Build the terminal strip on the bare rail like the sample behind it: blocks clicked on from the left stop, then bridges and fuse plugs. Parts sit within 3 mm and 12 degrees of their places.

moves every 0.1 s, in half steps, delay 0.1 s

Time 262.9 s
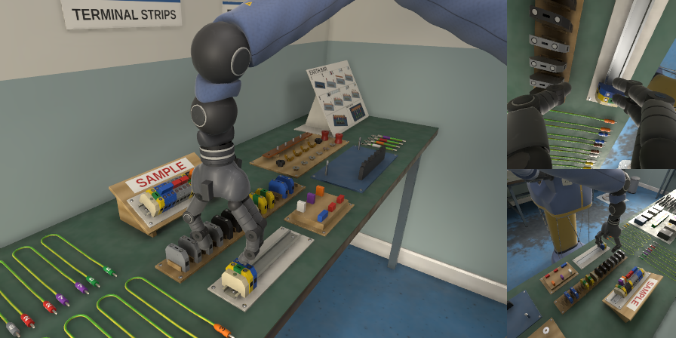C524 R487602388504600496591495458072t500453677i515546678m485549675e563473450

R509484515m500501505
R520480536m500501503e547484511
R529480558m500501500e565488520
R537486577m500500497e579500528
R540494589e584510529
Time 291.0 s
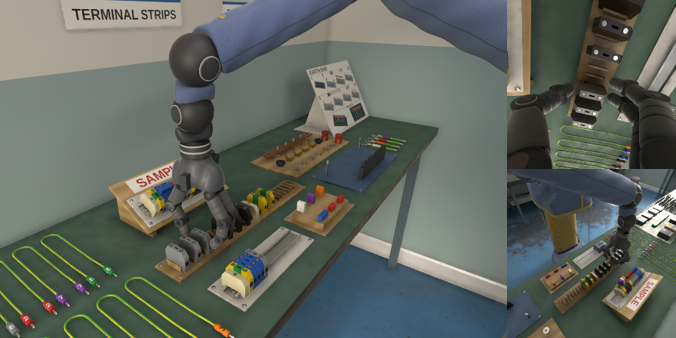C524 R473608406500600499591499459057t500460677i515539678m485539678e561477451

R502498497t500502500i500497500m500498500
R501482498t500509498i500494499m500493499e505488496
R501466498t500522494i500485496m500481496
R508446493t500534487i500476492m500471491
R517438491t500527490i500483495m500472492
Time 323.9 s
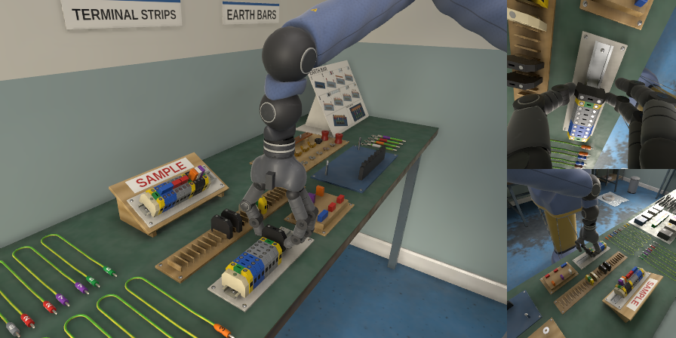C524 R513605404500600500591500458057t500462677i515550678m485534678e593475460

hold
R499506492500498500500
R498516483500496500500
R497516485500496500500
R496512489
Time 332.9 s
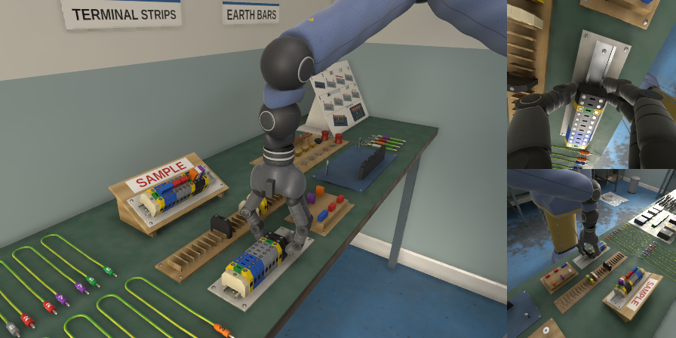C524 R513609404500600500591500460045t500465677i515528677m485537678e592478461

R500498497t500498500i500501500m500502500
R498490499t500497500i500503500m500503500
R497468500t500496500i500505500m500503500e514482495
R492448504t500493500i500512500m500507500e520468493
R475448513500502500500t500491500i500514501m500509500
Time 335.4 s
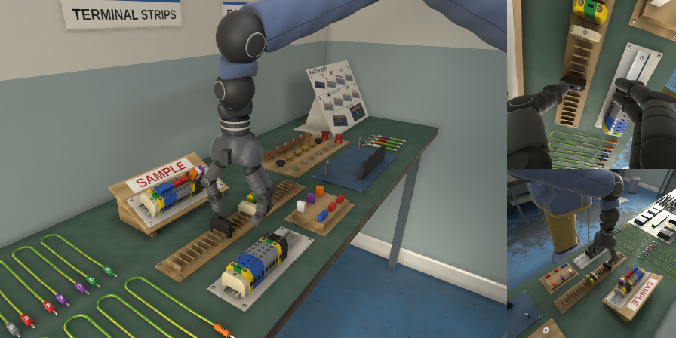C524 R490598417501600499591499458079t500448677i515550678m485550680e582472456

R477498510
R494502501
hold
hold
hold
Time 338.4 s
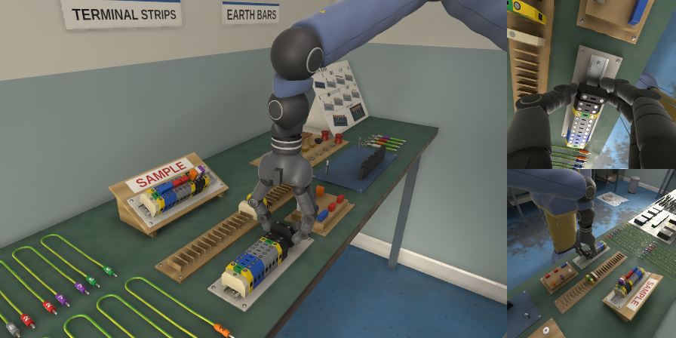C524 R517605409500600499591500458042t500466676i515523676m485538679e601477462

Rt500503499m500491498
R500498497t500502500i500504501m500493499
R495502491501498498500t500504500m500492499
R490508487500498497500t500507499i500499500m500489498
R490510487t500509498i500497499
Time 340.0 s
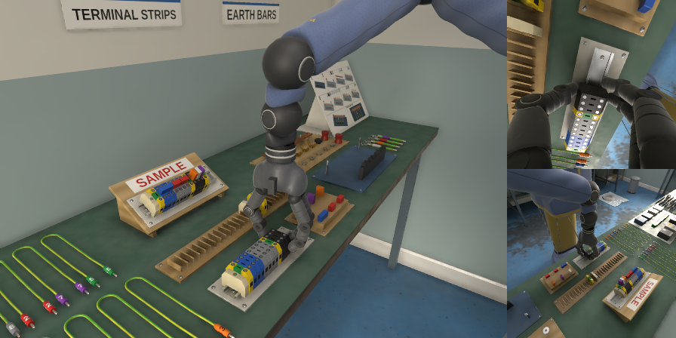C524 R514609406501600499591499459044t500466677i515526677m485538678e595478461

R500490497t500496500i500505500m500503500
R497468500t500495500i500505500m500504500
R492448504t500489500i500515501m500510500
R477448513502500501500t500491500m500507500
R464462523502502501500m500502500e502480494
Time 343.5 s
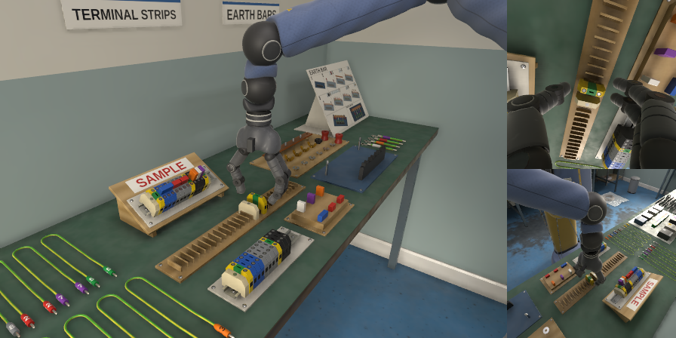C524 R504605447500600500591500458067t500454677i515544678m485544678e604479463

R501508496t500510498i500492499m500492499
R501496496t500525492i500480495m500481495
R500478497t500533487i500476492m500474492
R500462497t500527491i500483495e505480494
R504444488t500521494m500472494
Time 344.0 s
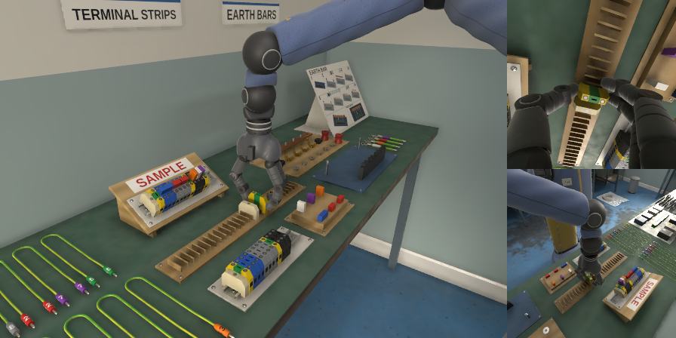C524 R504607447500600500591500458038t500469675i515520674m485540678e603481463

R508434476t500513497i500503502m500474495
R519448456t500507499i500508504m500478496
R527470435t500503500i500511504m500482497
R534488417t500502500i500510503m500485498e510492497
R536494407t500502500i500508502m500488498e505490496
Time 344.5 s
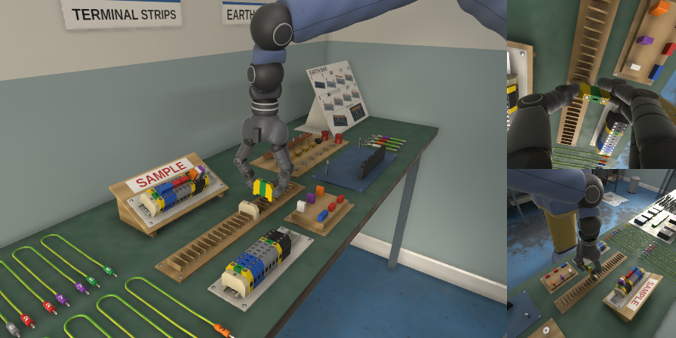C524 R508594438499600500591501458039t500468676i515520675m485540679e608474461

R536498404t500502499i500506501m500490498e501496498
R535502408t500502499i500505501m500492498e497502500
R528518428e492510504
R519534449t500505499i500501500m500490498e487520507
R512544471t500510498i500496499m500488498e487528510
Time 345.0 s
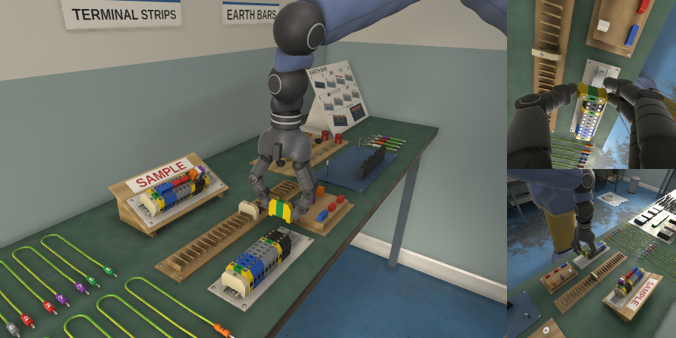C524 R517596415499600501591501458047t500464677i515530677m485537678e607472460

R505542486t500515496i500492498m500484497e491530511
R502526494e497522508
R501508496t500512497i500497499m500485497
Rt500508498i500502500m500487497
R500498497t500505499i500504501m500489498
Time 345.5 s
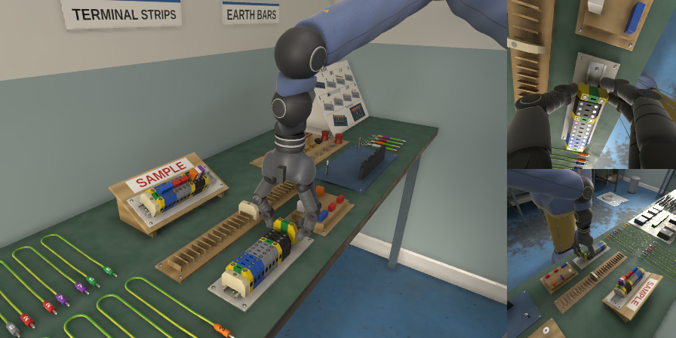C524 R518605411500600500591500458042t500467676i515523676m485538679e603477462

Rt500503499i500505501m500490498
Ri500504501
R500498497t500506499i500501501m500488498
R493504492498496499500t500510498i500497500m500486497
R489510489497494498500t500513497i500495499m500484497
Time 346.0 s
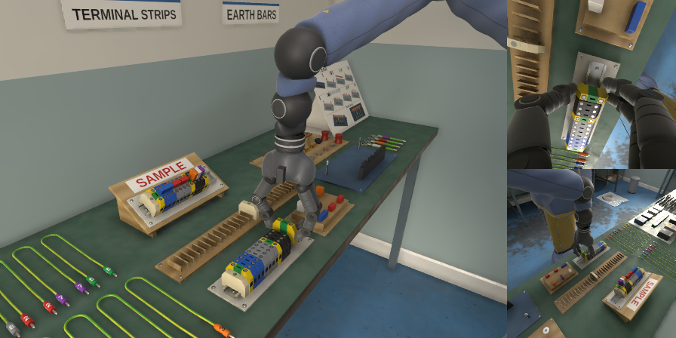C524 R518605411500600500591500458046t500465676i515528677m485537678e603477462

R489512489m500485497
R495510491498500499500t500510498i500499500m500487497
R499506494t500507499i500503501m500489498
R500504497t500504499i500504501m500490498
R500502497t500501500i500508501m500495499
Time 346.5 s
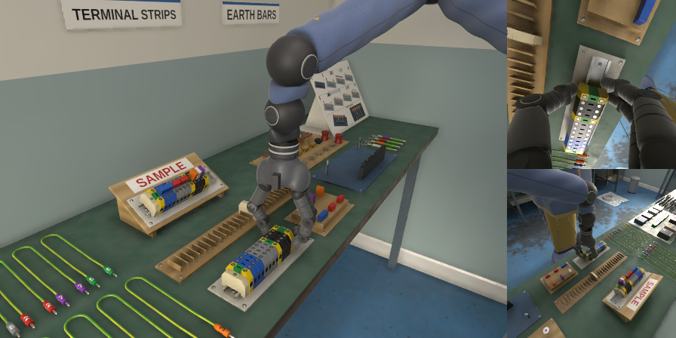C524 R516608409502600498592498460043t500466677i515525677m485538679e599479462

Ri500506501
Ri500503501m500492499
Rt500506499i500498500m500489498
Ri500496499m500491498
R500502497t500502500i500499500m500497500
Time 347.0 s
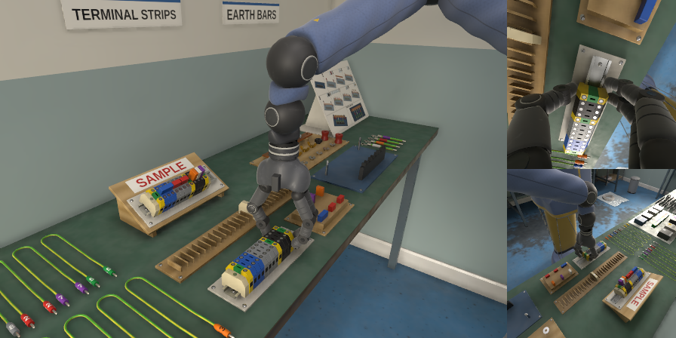C524 R516609409501600498592498460046t500465677i515530678m485538678e599479462

Rt500499500i500503500m500501500
R500498497t500497500i500505500m500502500
R498490499t500496500i500506500m500503500
R496468502t500495500i500506500m500504500
R492448504t500490500i500512501m500510500e515470491
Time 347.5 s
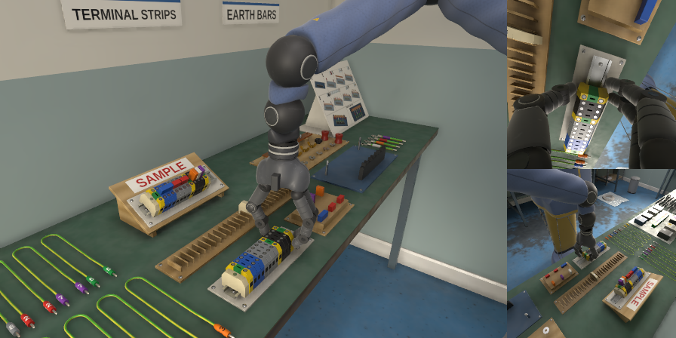C524 R516608409501600498592498460053t500462677i515534678m485541679e599479462

R477448513502502501500m500508500
R466462522503504502500m500504499
R464486523i500503500m500498500
R471508518502502501500
R483520509m500498500
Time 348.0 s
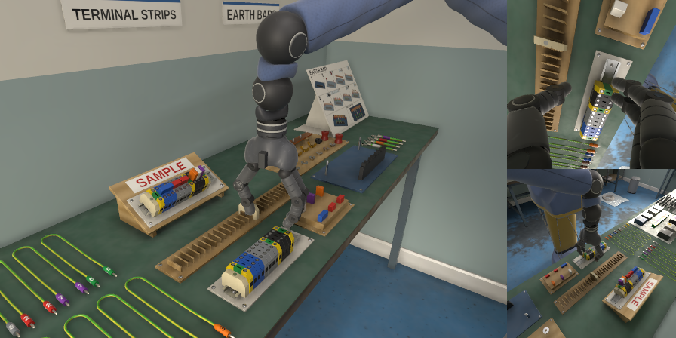C524 R509599414500600499591499458071t500453677i515545678m485547678e599473460

R493524502
R498526499
R500532500
R500532500
Rm500497504
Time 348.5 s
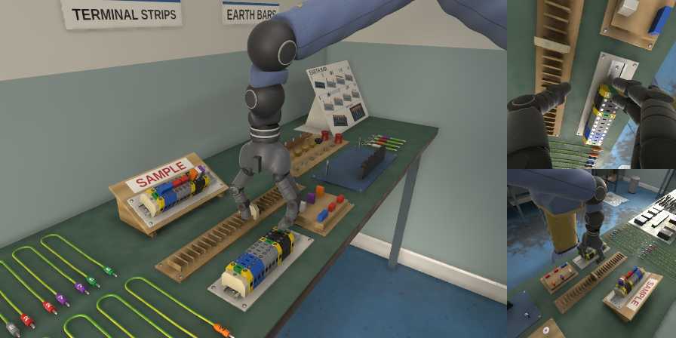C524 R507602416502600497591497458071t500453677i515546678m485548675e596476461

Rm500497505
Rm500496506
R501522498t500495500i500505500m500501506e508508503
R499504502m500501506
R498486509m500502506
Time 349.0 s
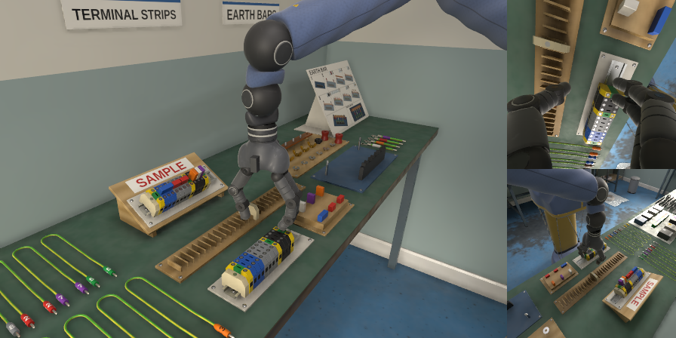C524 R507602416504600496591495458075t500450677i515548678m485549677e595476460

R493480532
R483480558m500500501
R473486578505500504500m500500498e513500503
R468494587m500500497e503504502
R474502573m500500497e500508503
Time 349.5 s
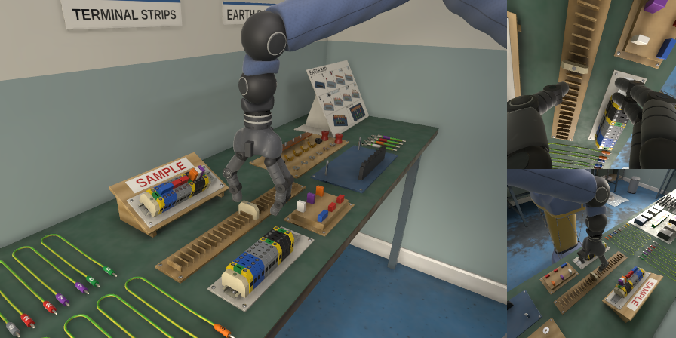C524 R502598431500600499591499458080t500448677i515550678m485550680e599474461

R482506549e498510503
R490504523
R498502503
hold
hold
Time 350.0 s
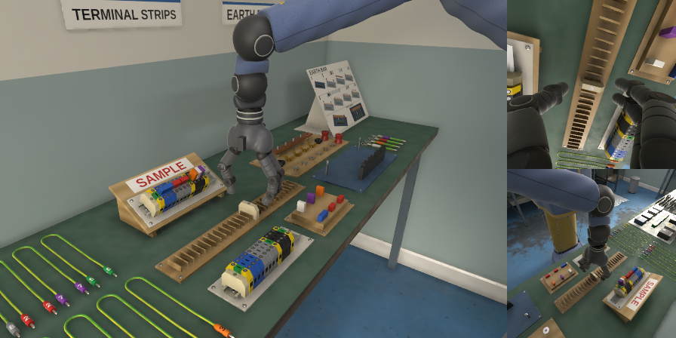C524 R499600441500600500591500458080t500448677i515550678m485550678e598476461

hold
R501530498t500508500i500492500m500492500
R501556498t500512500i500488500m500488500
R500548497t500512500i500488500m500488500
R501526496t500511500i500488500m500488500
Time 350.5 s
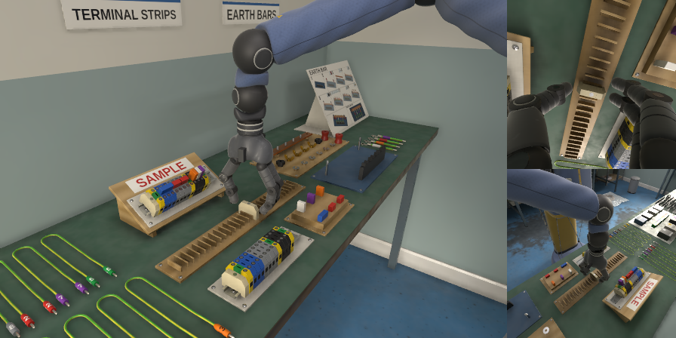C524 R499608441500600500591500458063t500457677i515542678m485542678e597480462

R501508496t500511497i500491498m500492498
R501496498t500503500i500497500m500497500
R501480498t500510498i500494499m500492499e504490498
R500462497t500519495i500486497m500482496e511480496
R503442492t500528490i500480494m500475493e518474493
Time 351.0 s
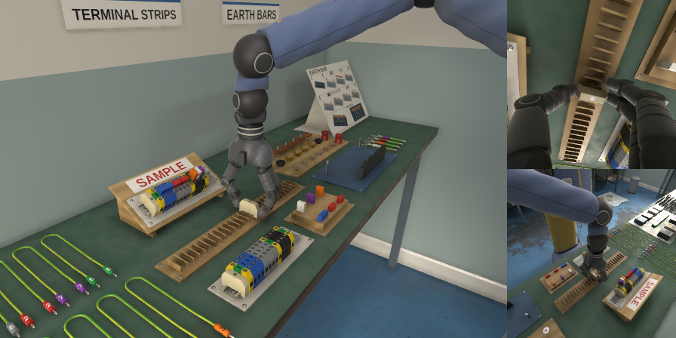C524 R499608441500600500591500458046t500465676i515531678m485537678e597480462

R511434483t500522493i500488496m500477494e522470491
R523444467t500516496i500497500m500479496e525474494
R537464452t500508499i500506503m500482497e528488499
R550482435t500504499i500508503m500484497e532494502
R559494424t500503499i500508502m500486497e532500502
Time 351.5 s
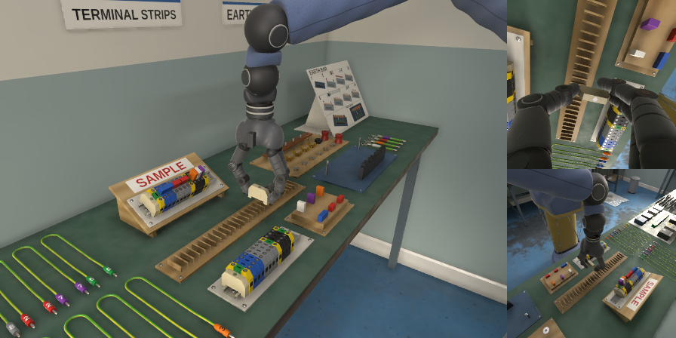C524 R505595433499600500591501458039t500468676i515520675m485540679e603473460

R559500424t500502499i500507501m500489498e529502502
R554506430i500506501e522506504
R542524446t500503500m500491499e510516507
R527540462t500506499i500500501m500488498
R513546480t500511498i500496499m500485497
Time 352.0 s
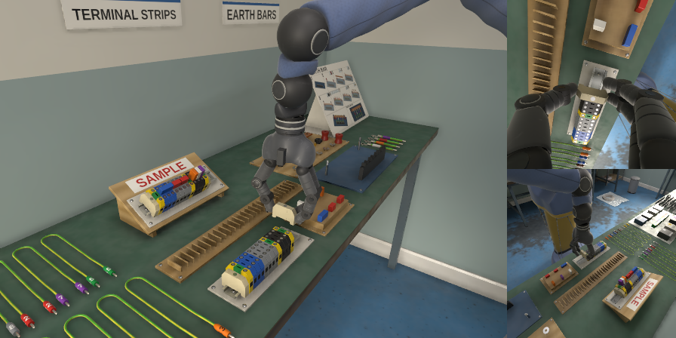C524 R519599415499600500591501458046t500465677i515529677m485537679e609473461

R505540491m500486497
R504526495t500510498i500498499m500488498
R501508498t500507498i500501500m500490498
R500500497t500505499i500503501m500491498
Rt500503499i500504501m500492498
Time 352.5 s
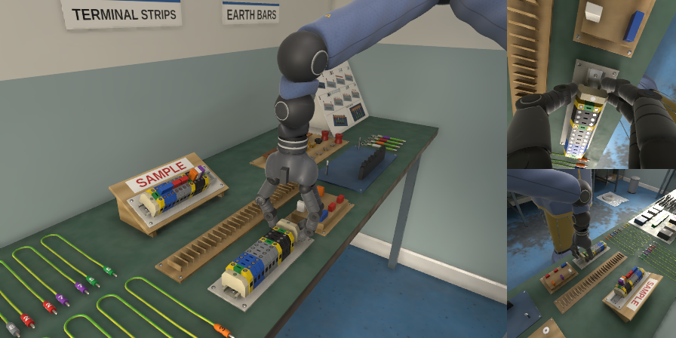C524 R520607414500600500591500458044t500466677i515526676m485538679e606479463

hold
hold
R495502491500498497500t500508499i500499500m500489498
R489508484501494496500t500512497i500495499m500487497
R490510487t500513497m500486497
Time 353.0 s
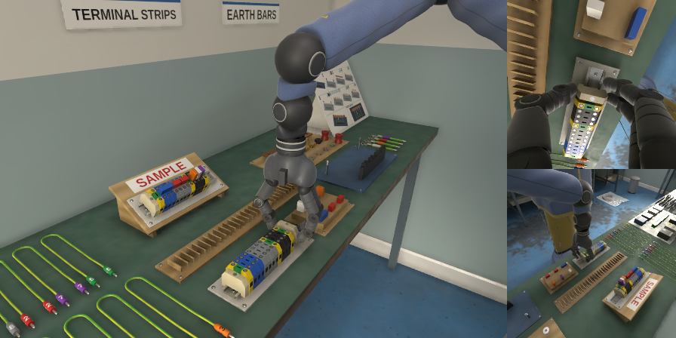C524 R519608413501600500591499459045t500465677i515528677m485537678e604479463

R495510491t500511497m500487497
R499508494t500508498i500501500m500489498
R500504497t500506499i500503501m500490499
R500500497t500504500i500504501m500491499
hold
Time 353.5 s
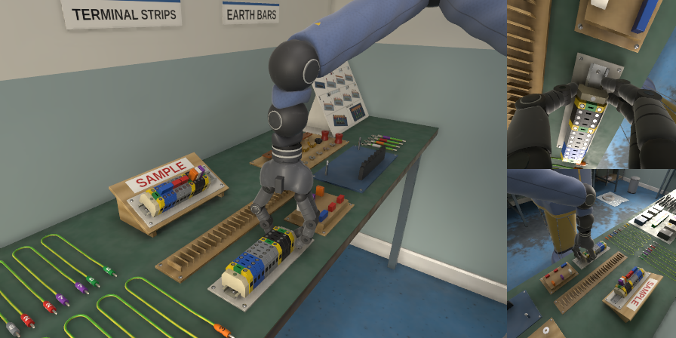C524 R518610411502600500592498460044t500466677i515526677m485538679e600480463

Rt500504499m500491498
Rt500503499i500502500m500492498
R500500497t500502499m500495499
R500502497t500501500i500500501m500498500e502500501
Rt500499500i500499500m500501500
R500498497t500498500i500501500m500502500
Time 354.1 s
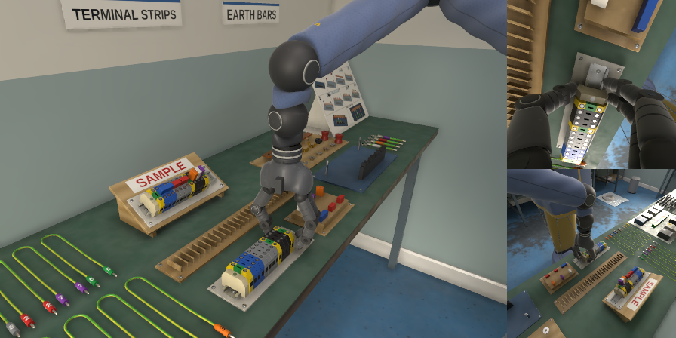C524 R518611411502600500592498460047t500464677i515529678m485538678e600480462

R498490499t500497500i500503499m500503500
R496464502t500496500i500505500m500504500
R491442505t500489500i500515501m500511500
R477444517499502502500t500491500i500514501m500509500
R464462528500504503500m500504500e506486495
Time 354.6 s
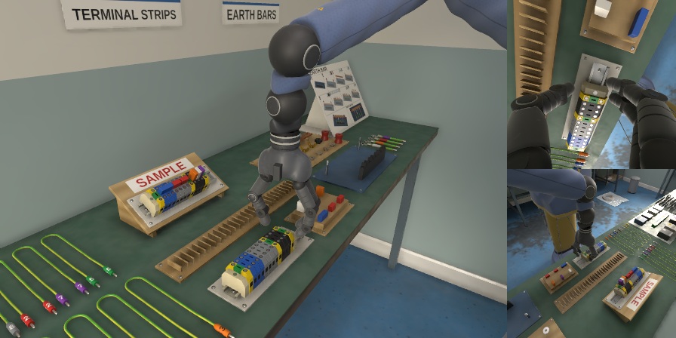C524 R516602413501600500592499460064t500456677i515538678m485546679e602476461

R465492526i500505500m500498500e493498500
R474514518502502501500e489512504
R485524509e492518507
R496524502e497518508
R500526497e495522509
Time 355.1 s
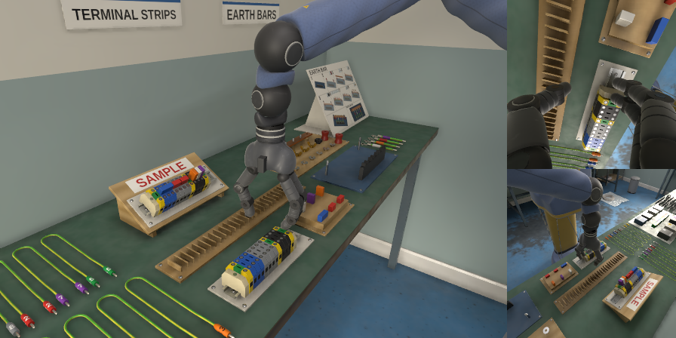C524 R509603419501600500591499458071t500453677i515546678m485547678e600476461

R500534497e495524509
R498532499e500520507
Re502518507
Rm500498505
Rm500497505
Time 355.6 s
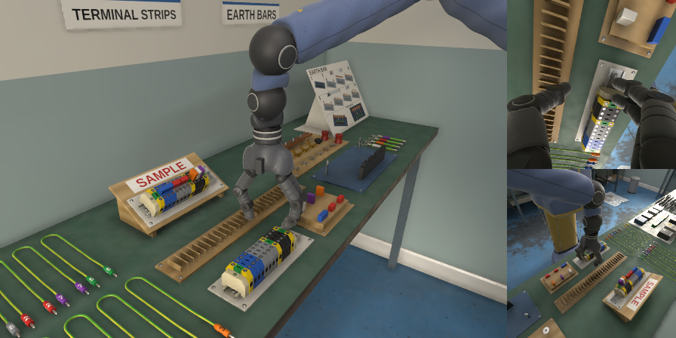C524 R509604419503600497591496458072t500453677i515546678m485548675e598477461

R502522497t500504500i500496500m500495504
R502504497508502509500t500512500i500488500m500488503
R506484499t500512500i500488500
R518470503507506508500t500513500i500488500m500488501
R538464507505510506500t500513500i500488500m500488500e562488502
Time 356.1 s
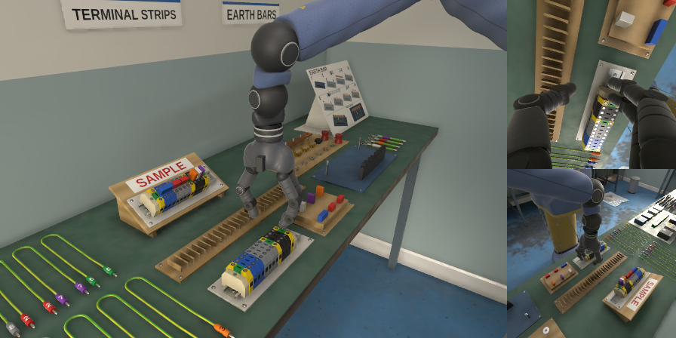C524 R510602419502600498590497457051t500463677i515535678m485539678e599476461

R563474516504512505500t500506500i500494500m500488500e585498505
R582490525502514501500t500506500i500495500m500489500e599514509
R591498530500516500500t500505498i500496499m500498499e608526507
R590498531500516500500t500516495i500488497m500493498e609530503
R583498526501514498500t500504499i500497499m500497499e598528500
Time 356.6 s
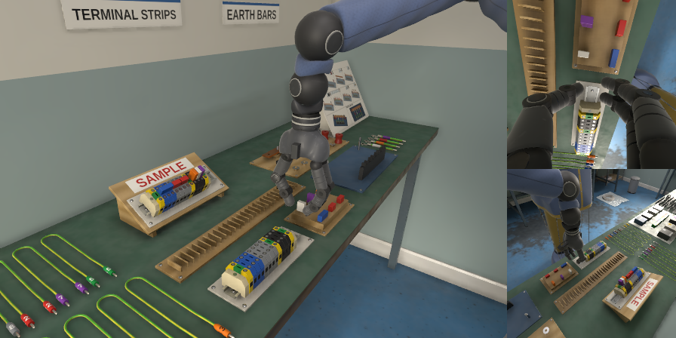C524 R530598426499600499584500446027t500476676i515525678m485526677e623477462

R568502520501510498500t500508497i500494498m500491498e578528497
R541514512501506498500t500492503i500504502m500500502
R521524506m500502502
R507520500
R501508498m500501500
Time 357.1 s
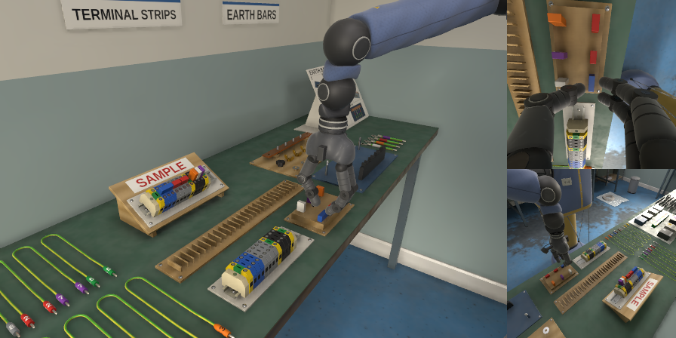C524 R543602430499600500580500440024t500477676i515523678m485523678e641484462

Rt500499500
hold
hold
R500498497
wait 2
R500512497t500505500i500494500m500495500
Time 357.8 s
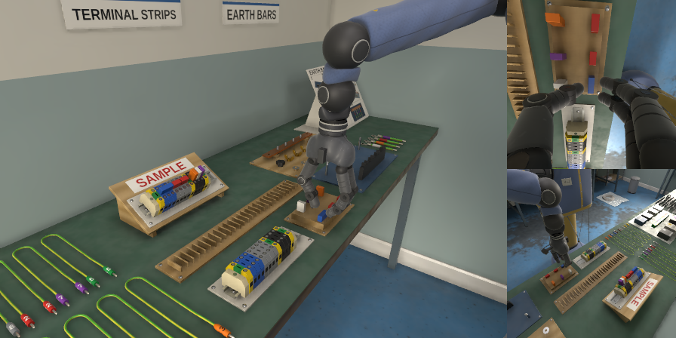C524 R543603430500600500580500440026t500475677i515523678m485523678e641484462

R500526497
R500524497t500505500i500494500m500495500
R500512497t500505500i500494500m500495500
R500504497t500505500i500495500m500495500
Rt500505500m500495500
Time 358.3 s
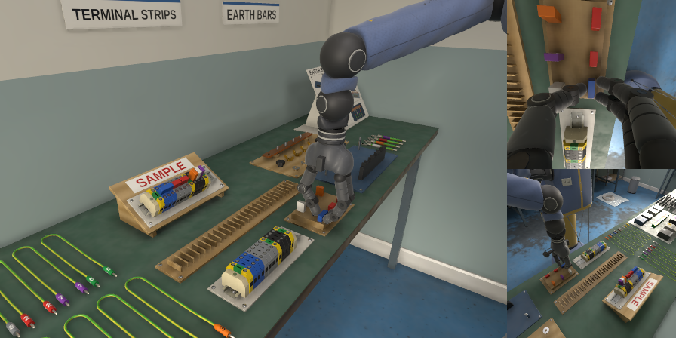C524 R543608430500600500580500440013t500481677i515517678m485518678e639487463

Rt500505498i500495498m500497499
R500496497m500497498
R500480497t500508497i500491497m500494498
R500460497m500493498e513482493
R496440492t500509497e511470489
